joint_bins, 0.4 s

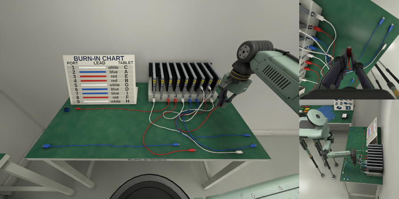R joints 88 107 -83 90 107 -97 69, 633 -344 952, 0 1 -100, -90 -43 0, 11. Torso joints 618. Base. Head 0 43. Camera 238 0 1352, 73 0 -69, 0 -100 0

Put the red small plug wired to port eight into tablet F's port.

108 125 134 124 124 120 53 0 128 128 128 128 128 128
